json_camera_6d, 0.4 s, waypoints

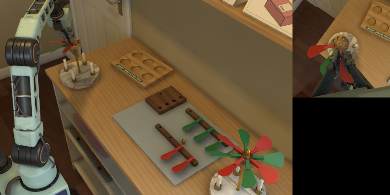R -354 -273 1668, 10 42 90, 99 2 -12, 9. Base. Camera 2019, -2 -75 -67
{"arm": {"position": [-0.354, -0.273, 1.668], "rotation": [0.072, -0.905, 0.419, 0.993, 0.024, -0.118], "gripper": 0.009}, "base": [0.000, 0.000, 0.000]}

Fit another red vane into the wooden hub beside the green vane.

{"arm": {"position": [-0.353, -0.267, 1.674], "rotation": [0.072, -0.905, 0.420, 0.993, 0.024, -0.118], "gripper": 0.000}, "base": [0.000, 0.000, 0.000]}
